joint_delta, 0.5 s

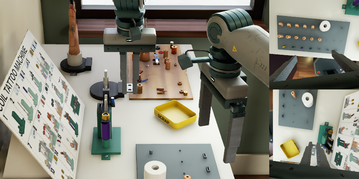R joints 75 21 -72 87 75 -101 -13, 654 -81 165, -1 0 -100, 97 -24 -1, 16. L joints 73 42 -73 118 81 -101 73, 528 196 178, 0 0 -100, 0 -100 0, 128. Torso joints 755. Base. Camera 914 925 767, -23 -83 -50, -97 25 1

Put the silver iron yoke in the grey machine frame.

R530426495315480531388496 L500500501501501500501500 B500500500
